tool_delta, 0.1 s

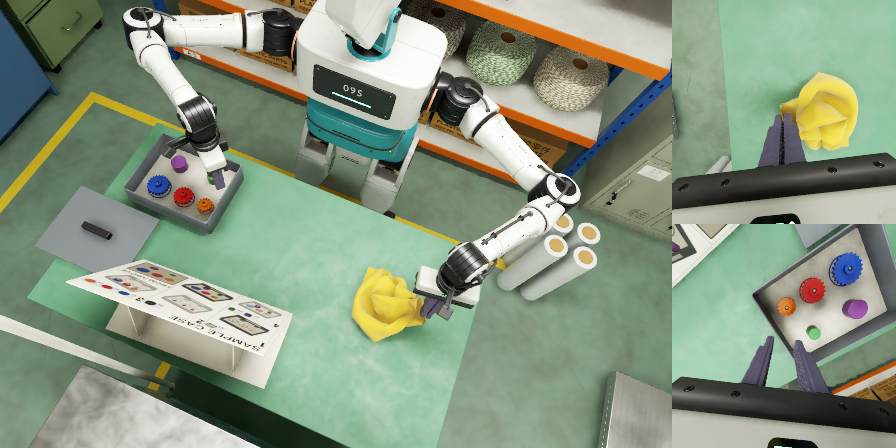R -222 1029 589, 0 100 0, -46 0 89, 34. L 301 1051 260, -5 99 -13, -97 -2 26, 3. Base. Camera 1171, 7 91 42, 100 -8 0

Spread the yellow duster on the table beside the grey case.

R500500500 L498521452499507501497 B500500500
